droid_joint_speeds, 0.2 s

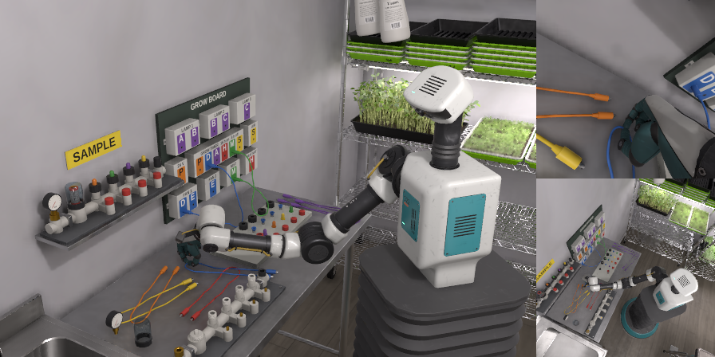R joints 38 13 67 -19 -80 53, 590 -424 7, 0 0 -100, 51 -86 0, 0, tips 18 38 106, 19 51 108, 7 45 63, -10 43 56, -22 42 51. Torso joints 341. Base. Camera 709 1118 975, -22 -89 -40, -97 23 0

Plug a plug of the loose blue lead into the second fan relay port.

[-0.02, -0.03, 0.17, -0.13, -0.14, 0.00, 1.00, 0.000, 0.000, 0.000, 0.000, 0.000, 0.000, 0.000, 0.000, 0.000, 0.000, 0.000, 0.000, 0.000, 0.000, 0.000, 0.000, 0.000, 0.000, 0.00]
